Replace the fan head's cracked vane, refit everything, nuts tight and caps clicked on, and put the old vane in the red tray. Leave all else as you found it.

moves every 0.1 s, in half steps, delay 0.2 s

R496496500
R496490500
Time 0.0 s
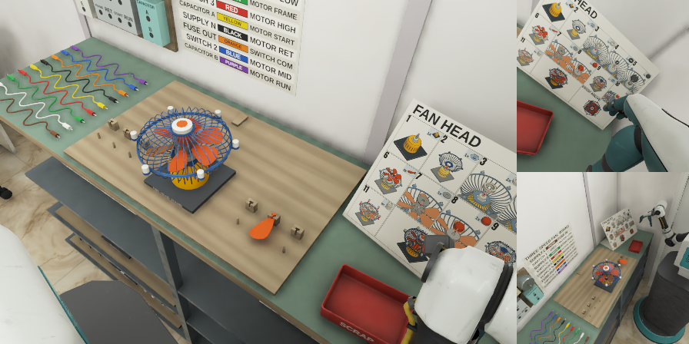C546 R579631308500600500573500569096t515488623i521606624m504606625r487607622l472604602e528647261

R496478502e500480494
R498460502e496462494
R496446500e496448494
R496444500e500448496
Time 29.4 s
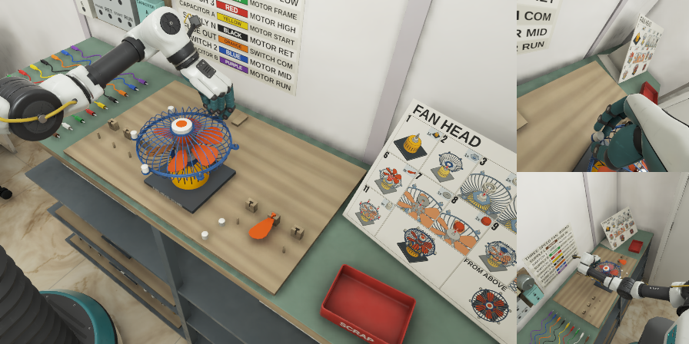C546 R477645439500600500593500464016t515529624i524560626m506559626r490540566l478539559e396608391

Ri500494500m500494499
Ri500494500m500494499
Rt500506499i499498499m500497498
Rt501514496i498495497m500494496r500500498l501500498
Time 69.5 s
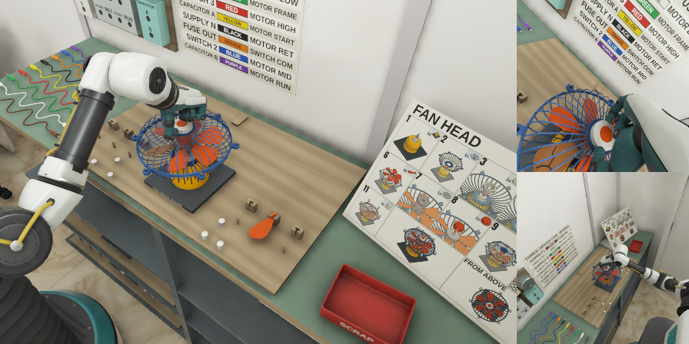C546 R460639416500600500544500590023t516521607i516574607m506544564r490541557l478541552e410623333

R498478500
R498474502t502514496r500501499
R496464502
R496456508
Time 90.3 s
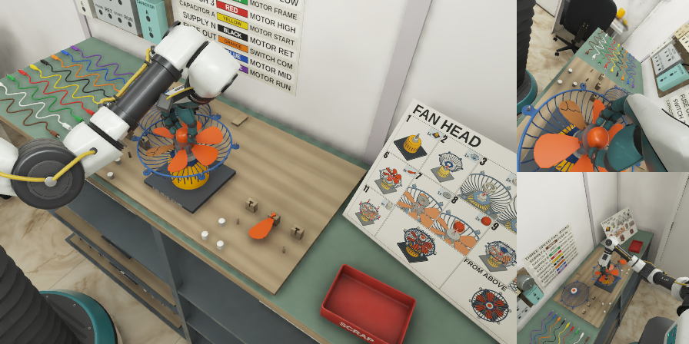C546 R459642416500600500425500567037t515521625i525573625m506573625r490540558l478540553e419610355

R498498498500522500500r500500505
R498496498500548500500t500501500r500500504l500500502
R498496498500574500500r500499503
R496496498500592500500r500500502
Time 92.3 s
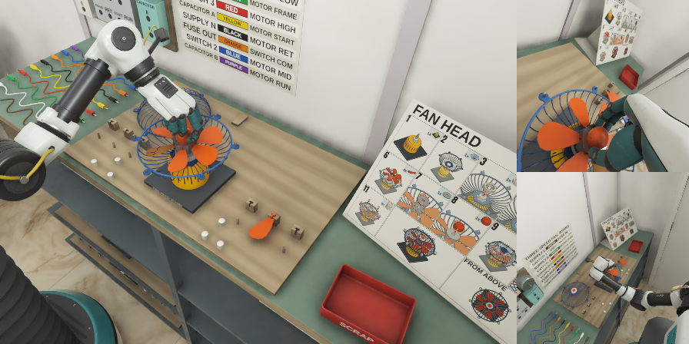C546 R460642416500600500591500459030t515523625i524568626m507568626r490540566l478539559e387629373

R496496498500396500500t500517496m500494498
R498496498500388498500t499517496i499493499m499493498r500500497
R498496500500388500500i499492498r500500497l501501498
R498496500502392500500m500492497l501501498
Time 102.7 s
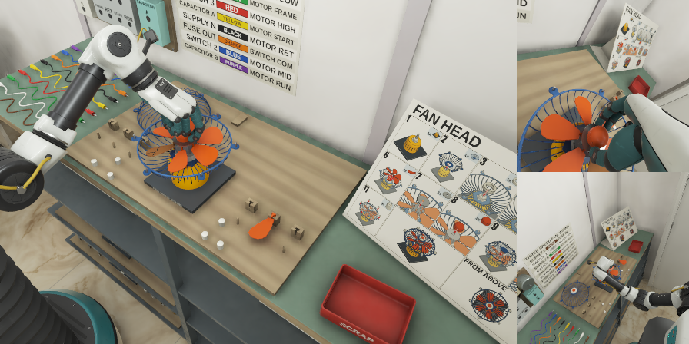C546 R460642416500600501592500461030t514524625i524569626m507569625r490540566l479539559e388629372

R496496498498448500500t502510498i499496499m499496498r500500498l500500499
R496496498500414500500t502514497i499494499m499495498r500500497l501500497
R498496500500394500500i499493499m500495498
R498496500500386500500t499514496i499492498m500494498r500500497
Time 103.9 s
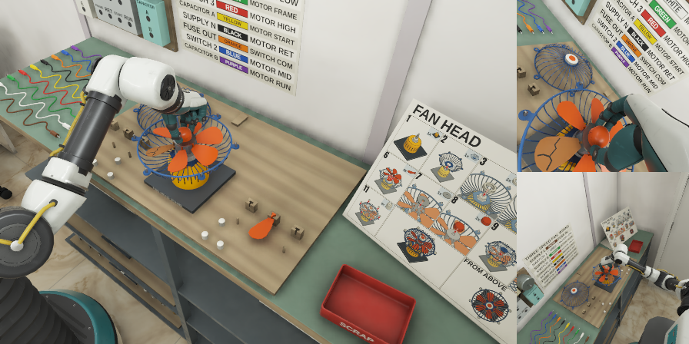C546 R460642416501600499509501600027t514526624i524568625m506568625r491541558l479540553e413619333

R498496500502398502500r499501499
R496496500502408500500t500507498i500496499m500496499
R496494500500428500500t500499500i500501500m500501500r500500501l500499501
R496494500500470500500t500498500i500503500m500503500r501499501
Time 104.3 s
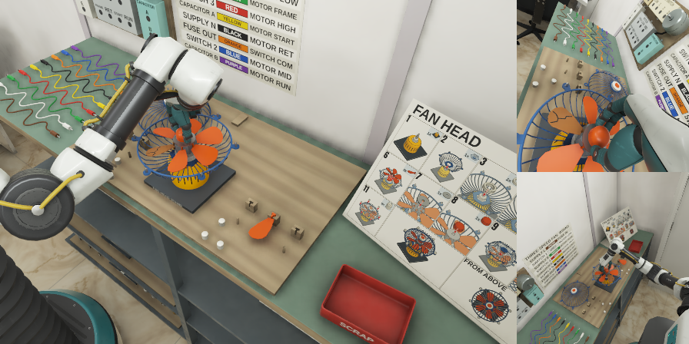C546 R460642416500600500447500585027t514526624i524568625m506568625r490541557l479541551e418614343

R496496500500518500500t500496500i500505500m500505500
R496496496500560500500i500505500m500504500
R496496496500586500500t500498500i500503500
R498496498500598498500t500498500r500500502l501500502
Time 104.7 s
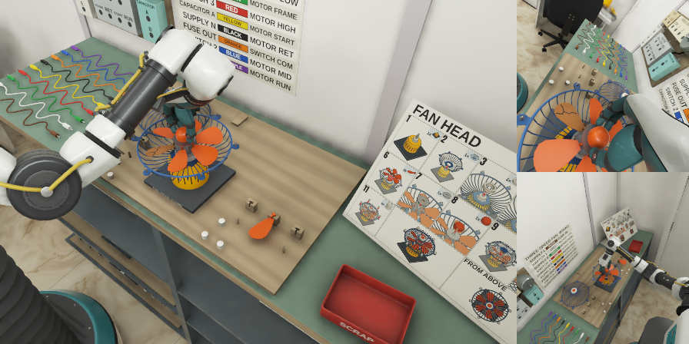C546 R460642416500600500445500584036t514522624i524572625m506572625r491540558l478540552e418613346

R498496502500602498500r500499503l501500503
R496496504502602500500t501499500m501501500r499501504l500499503
R494496504502602500500r499500504l500498503
R496498502500602498500
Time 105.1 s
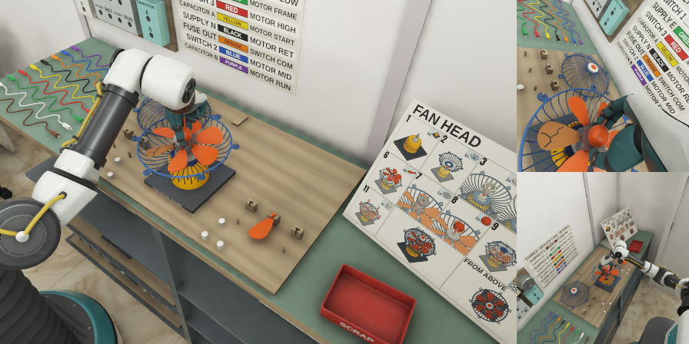C546 R459641415500600499516501599038t514520624i524573625m506573625r491540561l479539555e413620332

R498498502500602498500r500499503l500500502
R500498502500602498500r500500502
R498496500498606500500r500500502
R496498500496610500500t500503500i500497500m500497500l500501502
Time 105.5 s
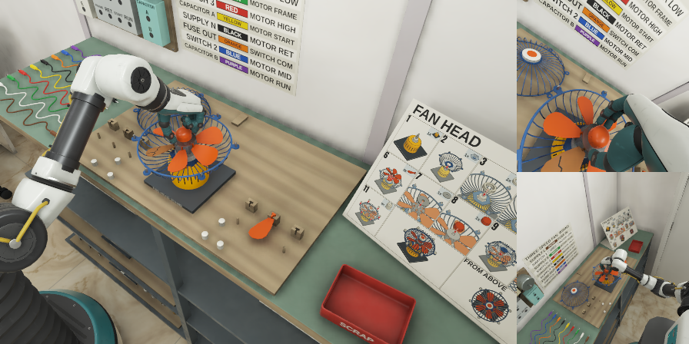C546 R460641416500600501580499561039t515520624i524573625m507574625r490540565l478538558e399631344

R496498502496612500500t500505500i500495500m500496500
R496498502498610500500m500496500
R498496500498594500500t500504500i500495500m500496500
R498496500496568500500t500499500i499500500m500496500
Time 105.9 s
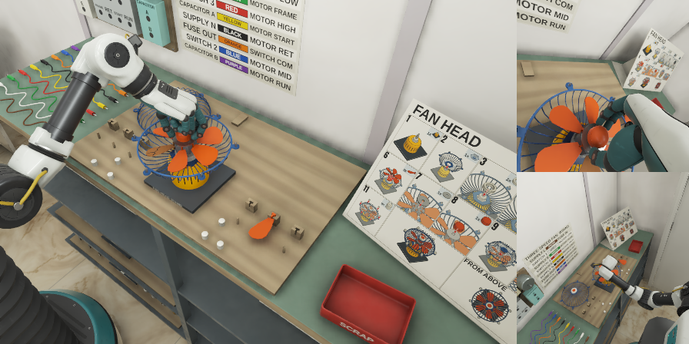C546 R459641416500600501598501483031t515524624i524570625m507570625r490540566l478539559e388631367

R496496500496522500500i500501500m500496500
R496496498498474500500t501503500i500498500m499500500
R496496498500430500500t501510498i500494499m500497499r500500499l501500499
R496496498500402500500t501512498i499493499m500496499r500500497l501500497
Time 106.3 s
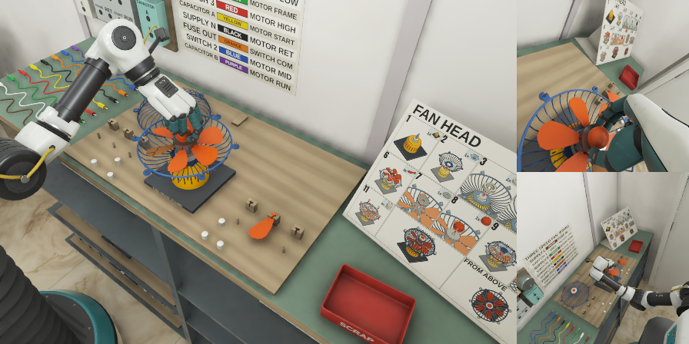C546 R460641416500600500593500464031t515523624i524569625m506568625r490540566l478539560e388629372

R496496500500390500500t500509498i499496499m500497499
R498496500500388500500t499509498i499494499m500496499r500500497
R498496500502392500500t499511497i499493498m500495498r500500497l501500498
R496496500502394500500t499513497m500494498l501501498
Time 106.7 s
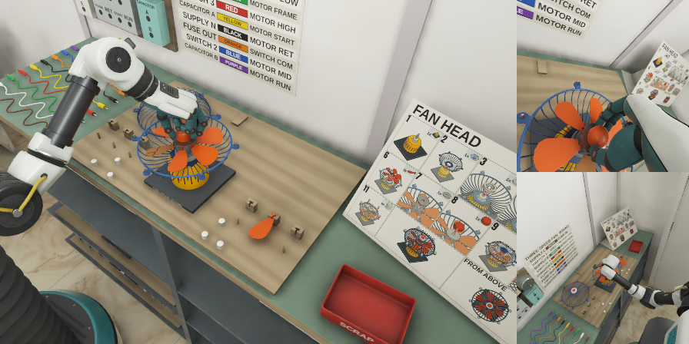C546 R460642416500600499592500539028t516525624i524568626m506568625r490540563l479539557e394633352

R496496500502394500500t500515497i499492498r500500497l501501498
R496496500500398502500t500516496i499491498m500493497r500500497l500500498
R496496500500398502500l500500498
R496496500502398502500m500492497r500501498l500500498
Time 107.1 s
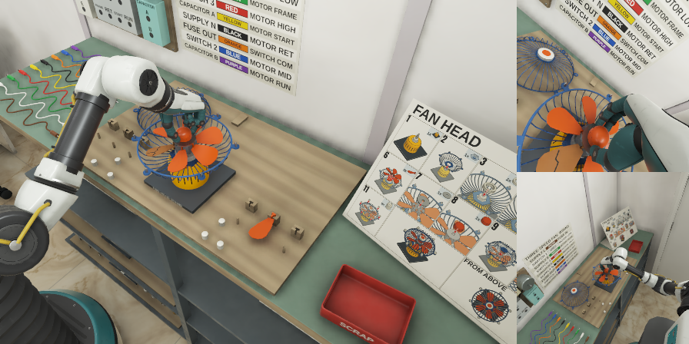C546 R460642416501600499539501592027t515526624i524568625m506568625r490540560l479540554e409624333

R496496500502398502500t501515496r500501498l500501498
R498494500500398502500
R498496500500400502500t501511497i499493498m500494498
R496496500502414500500t500504499i500498499m500498499r500500501l500500501
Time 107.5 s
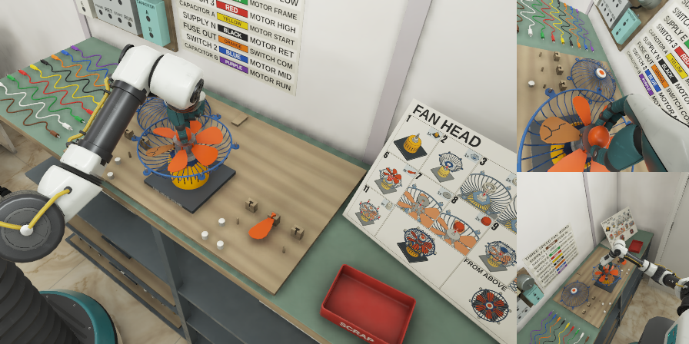C546 R460642416501600499465501594027t514526624i524567625m506568625r491541557l479541552e417615340

R496494500502436500500t500499500i500501500m500501500l500499501
R496494498500466500500t500498500i500504500m500504500
Rt500496500i500506500m500506500
Rt500496500i500506500m500506500r500500503l501499502
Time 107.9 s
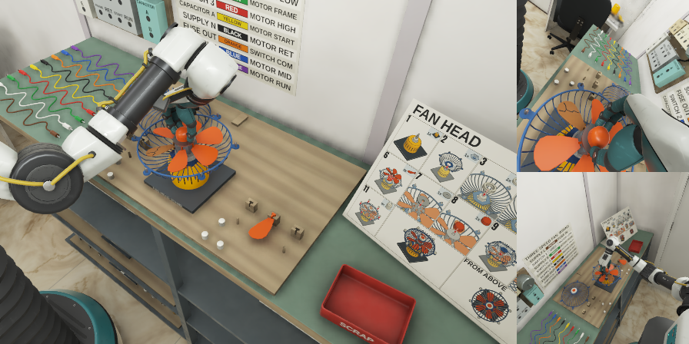C546 R460641416500600501426499567031t515523624i524569625m506569625r491540558l478540553e419610354

Ri500503500m500502501r500499504l501498503
R498496500500504500500l500499505
R498498500500524500500l500500504
R498498500500548500500r500500502
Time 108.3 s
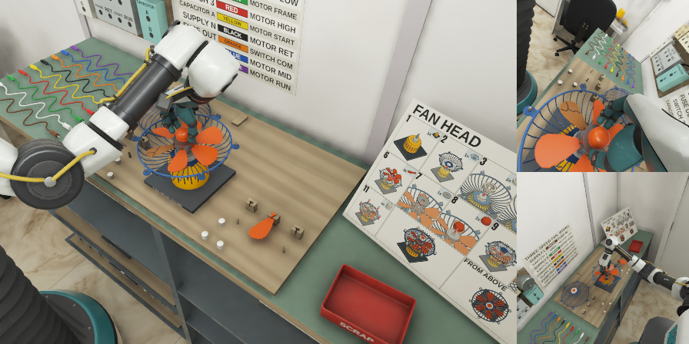C546 R460641416500600500426500567039t514520624i524574625m506574625r491540562l479538556e419610355

R496496498500574500500
R496496498500592500500r500500502l500500501
R496496498500600500500r499500502l500500501
R496496500500602498500
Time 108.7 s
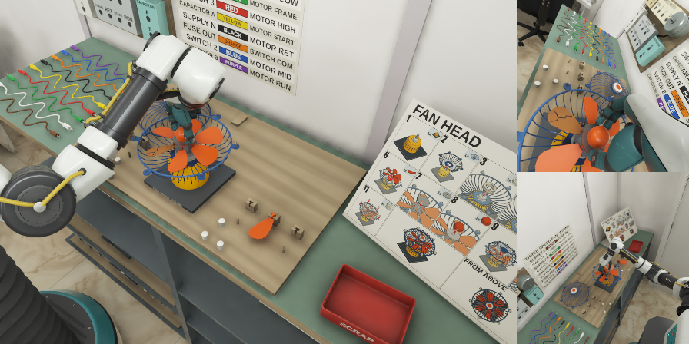C546 R460641416500600499468501595039t514520624i524574625m506573626r491540564l479539558e417615339

R494496502500602498500
R496498504502600500500r500501501
R498498504502602500500
R498498502500604498500
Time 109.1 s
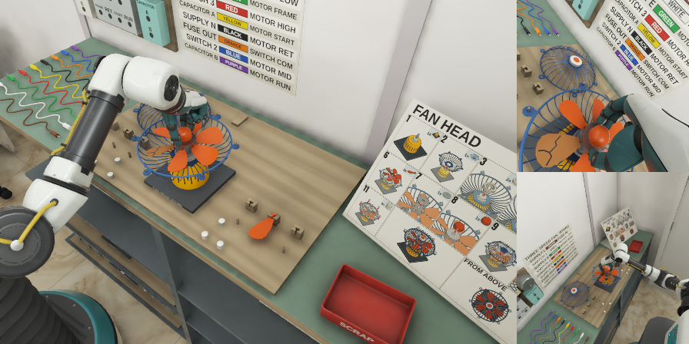C546 R459641416500600500541500591039t514520624i524574625m506573626r490540565l478539559e409624333

R498498500498604498500
R498498500498608500500
R496498502496612502500t500505500i500495500m500495500
R496498502496614502500
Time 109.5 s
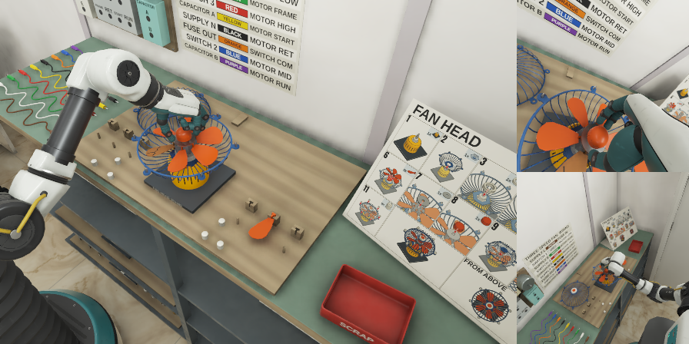C546 R460641415500600501593500536039t515520624i524574625m506573626r490540566l478539559e393633352

R496498502496606500500t500505500i500495500m500494500
R496496500496584498500t500504500i500495500m500494500
R496496500498552500500t501500500i500495500m500497500
R496496500498502500500t501502500i500499500
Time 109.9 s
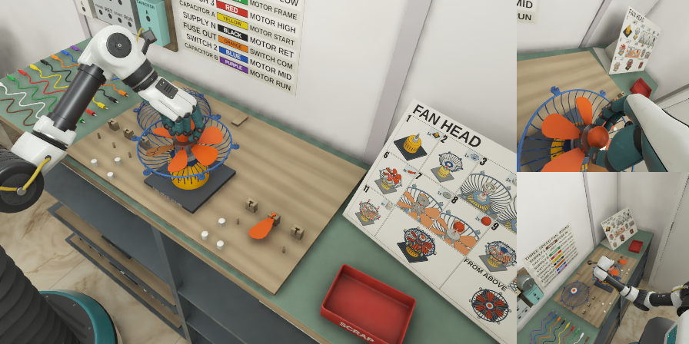C546 R460641416500600501593500463030t514523625i524568625m506568626r490540566l478539559e388629372

R496496500498456500500t502509498i499498499m500496498r500500499
R496496498500418500500t502516496i499495498m500493497r500500497l501500497
R496496500500396500500t501519495i499492498m500491496
R496496500500388500500r500500497
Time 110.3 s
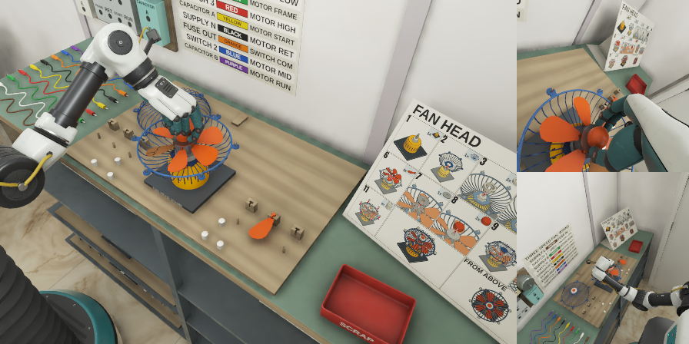C546 R460641416500600500599500486027t516525624i524568625m506567626r490540565l479539559e388631367

R498494500500388500500i499491498m500491497r500500497l501501497
R496494500500394500500t500517496
R496494500500396500500r500500497
R496494500502398502500t499517496r500501497l500500498
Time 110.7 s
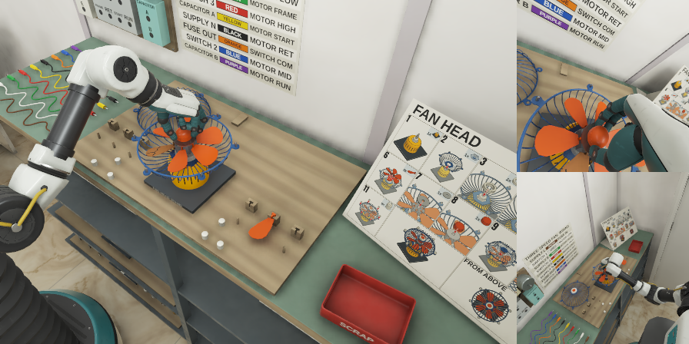C546 R460642416501600499578500563026t516526624i524567625m506567625r490540561l479540555e399631344

R496492500502396502500
R496492500502396502500
R496492500500398502500r500501498l500501498
R496492500500398502500
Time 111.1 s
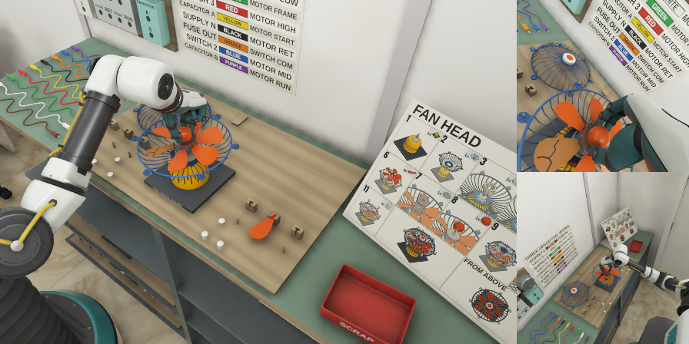C546 R460641416501600499513501599026t514526624i524567625m506567626r490541558l479540553e413619332

R496490500502398502500
R496490500502408502500t502517495r499501499l500501499
R496490500500422500500
R496488498500448500500
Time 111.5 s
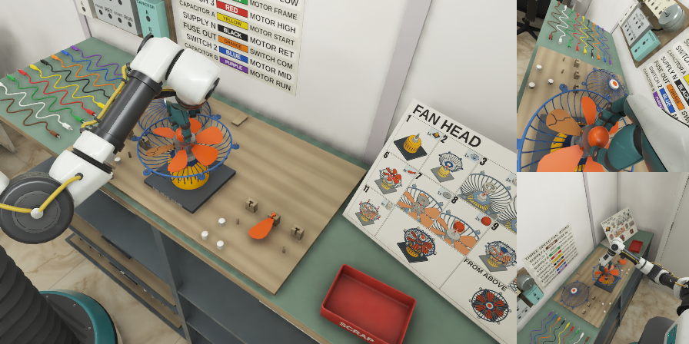C546 R460641416500600500444500583026t514526625i524567625m506567626r490542557l478541551e418612347

R496488498500476500500
hold
hold
R496494498t501514496i499493498m500492497
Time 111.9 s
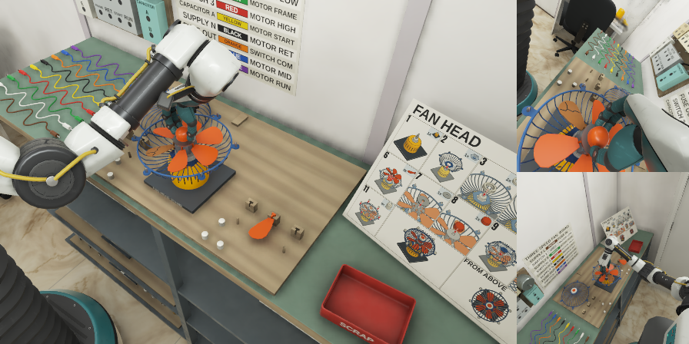C546 R460641416500600500425500567026t514525624i524567625m506567626r490542556l478542551e419609355

R496496498500504500500t500505499i499497499m500497499
R496496498500522500500t500499500i500501500m500501500
R496496498500548500500t500497500i500503500m500503500
R496496498500574498500t501496500i500505500m500505500
R496498498500592500500t501494500i500507500m500507499r500498503l500499501
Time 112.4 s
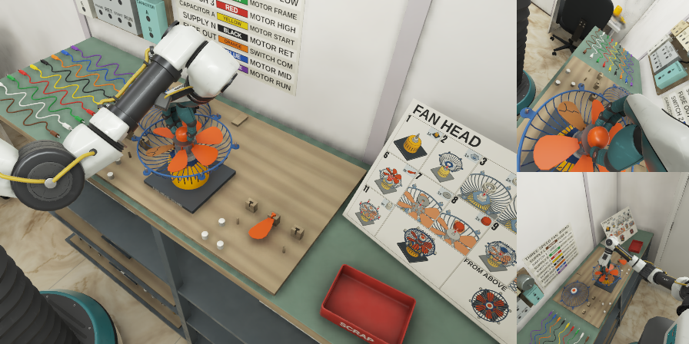C546 R460641416500600500434500575029t514524625i524568625m506568626r490542556l478542551e419612349

R496498500502600500500t501497500i500504500m500505499r500498506l500498505
R498498502502602500500m500502500r500500505l500499504
R496498502500604500500r500500503l500500505
R496498502500602500500t500501500i499500500m500499500r500500502l501499504
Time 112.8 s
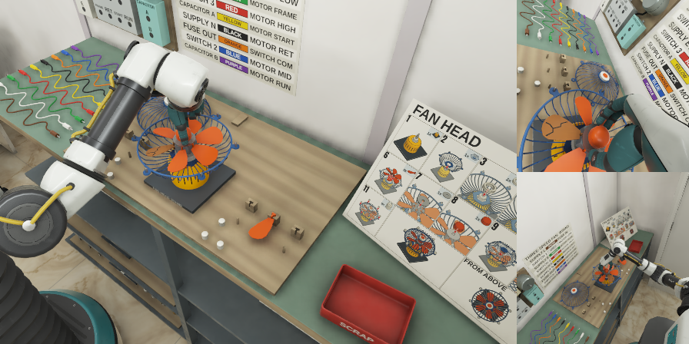C546 R460641415500600500495500600040t515519624i524574625m506575625r490540560l478540554e414618332

R496498502500602498500r500500502l501499504
R498500500500602498500r500500502
R498500500498604500500r500500502
R498500500498608500500r500500502
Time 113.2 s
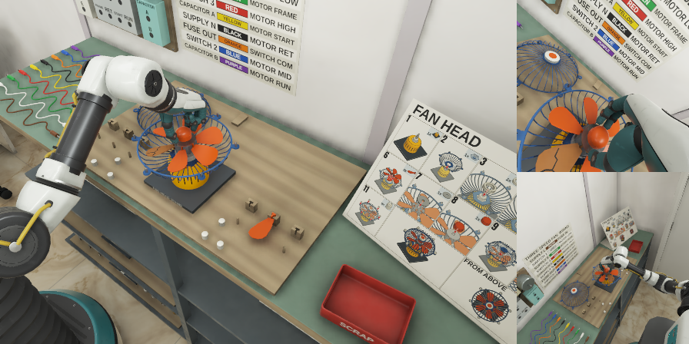C546 R459641416500600501566500575039t515520624i523574625m506574625r490541563l478539559e401630340

R496498502496612500500t500505500i500495500m500495500
R496498502496612500500r500500501
R496498502496606500500t500505500i500495500m500495500
R496498500496584500500t501500500i500495500m500495500
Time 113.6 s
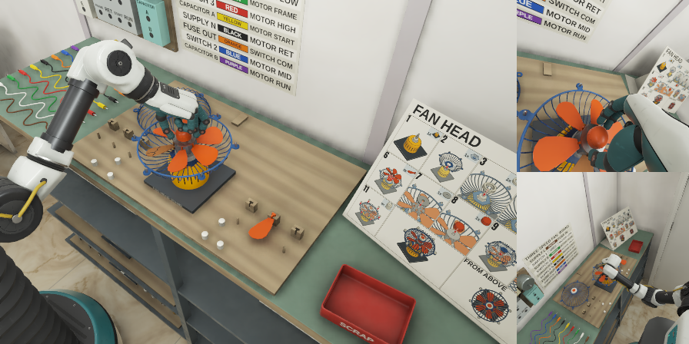C546 R460641416500600501600500505035t515522624i523572625m506571625r490541565l479539559e389632364

R496498500498552500500t501499500i500495500m500495500
R496498498498502500500t501503500i500499500m500499500
R494498498498456502500t501511498i500498499m500497498r500500499l500500499
R494498498498418502500t501518496i499495498m500495497r500500497l501500497
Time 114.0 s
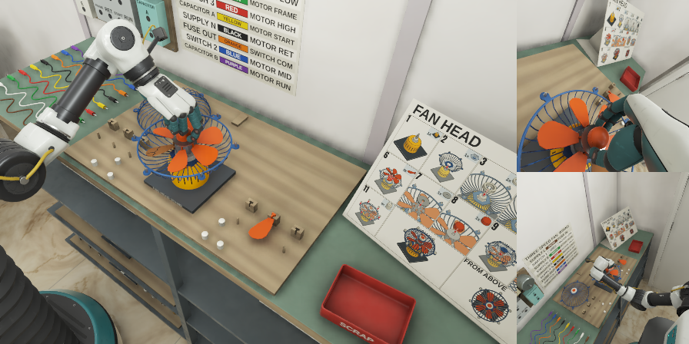C546 R460641416500600500590500456030t515522625i524567626m506567626r490541565l479539559e388628373

R496496500500396500500t500518495i499492498m500493497
R498496500500388500500t499517495i499491497m499492497r500500497
R498496500500386500500i499491498r500500497l501501498
R498494500502392500500l501500498
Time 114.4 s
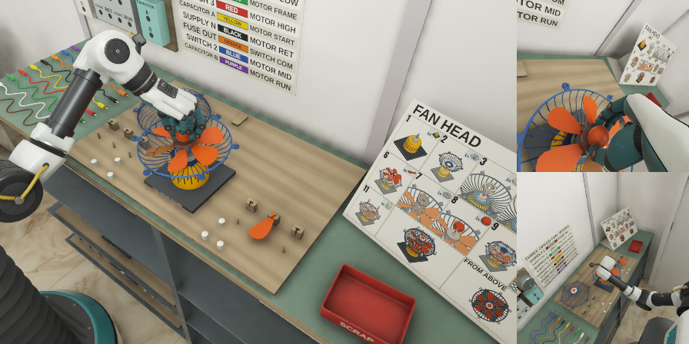C546 R459641416500600499599500517027t516526624i524568625m506568625r490540563l479539557e392633356

R496494500502396500500m500492498r500500497l500500498
R496492500502396500500l500500498
R498492500502396502500r500501497l500500498
R498494500500398502500
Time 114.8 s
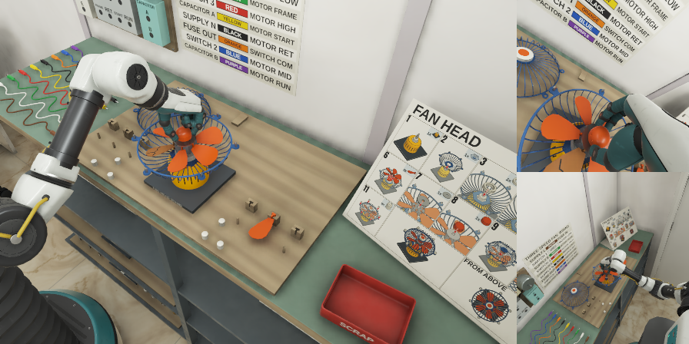C546 R459641416501600499557500582026t515526624i524567625m506567625r490540560l479539554e407625335

R498494500500398502500m500491497r500501498l500501498
R498494500502396502500
R498492500502398502500
R498492500502406500500r500501499l500501499
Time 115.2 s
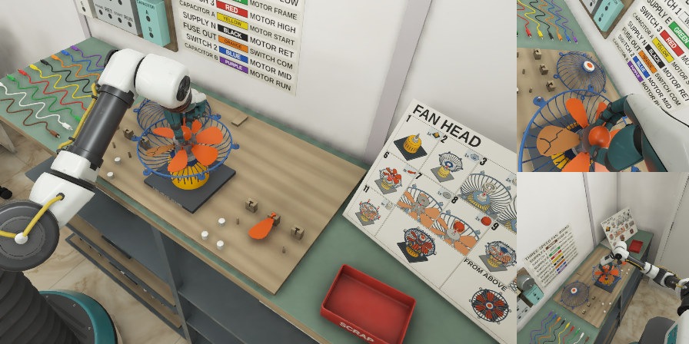C546 R459641416500600499485501599026t514527624i524568625m506568625r490541557l479540552e417616337

R498492502502424500500
R496494500500448502500
hold
R496494498500494500500
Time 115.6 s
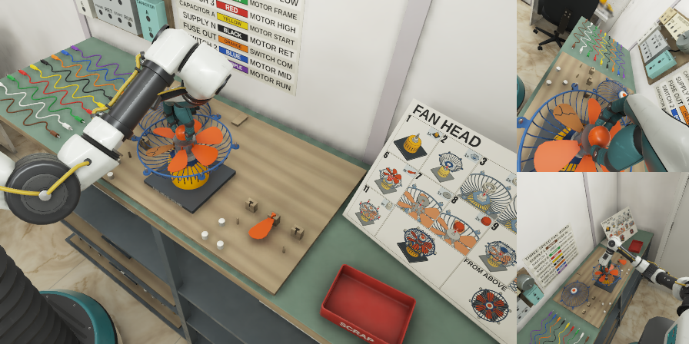C546 R460640416500600501430500571026t514526624i524567625m506568625r490542556l478541551e419610354

hold
hold
R490480506500502498500
R476468514
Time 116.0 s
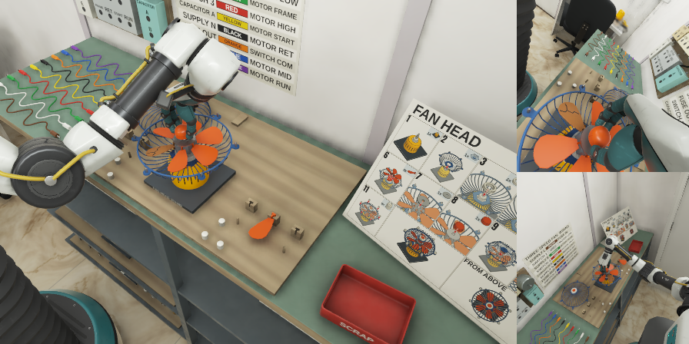C546 R459640416500600501425499566026t514526624i524567625m506568625r490542556l478541551e419609355

R448474527498502498500
R421490539498504498500
R407504546
R403516544498502500500
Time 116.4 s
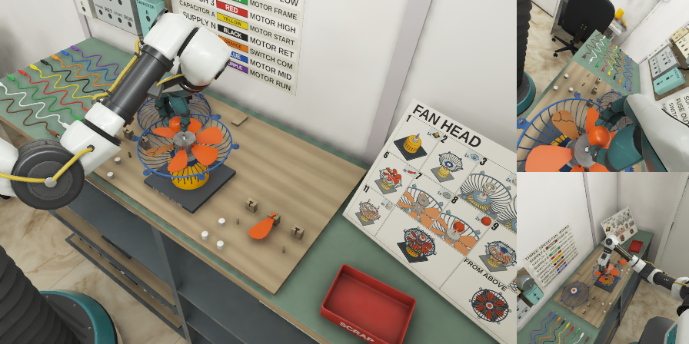C546 R452636420501600500426501567026t514526624i524567625m506568625r490542556l478541551e416613356

R403526540498502502500
R405534534498502502500
R407544528500504502500
R410552524500506502500
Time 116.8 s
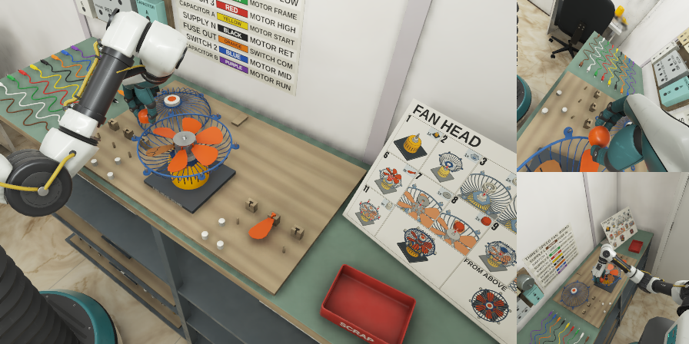C546 R432641429501600499428502569026t514526624i524567625m506568625r490542556l478541551e403624361

R416558521500506500500
R418564519502506500500
R420570515502508500500
R426572513502510500500
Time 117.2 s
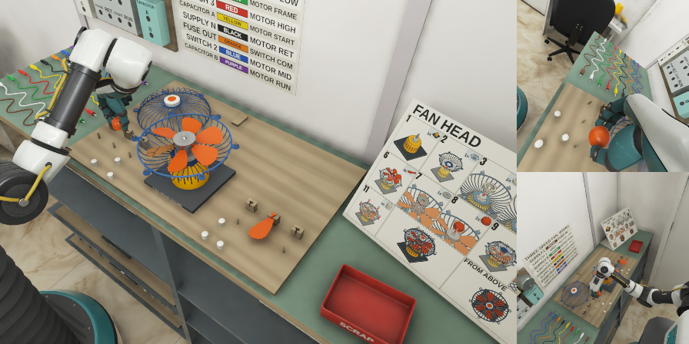C546 R414653435500600498430501572026t514526624i524567625m506568625r490542556l478541551e385634363

R440566509502510500500
R456560505502508500500
R476548502
R490536500500502498500t500512497i499493498m500493497r500501500
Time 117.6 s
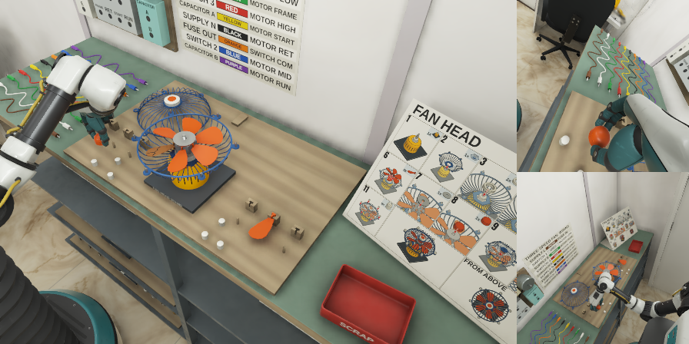C546 R399668437499600500436500577026t514526624i524567625m506568625r490542556l478541551e369640362

R496520500t500504499i500498499m500497499
Rt500499500i500501500m500501500r500499500
Rt500497500i500504500m500504500r500499500
R498496500t500496500i500505500m500505500
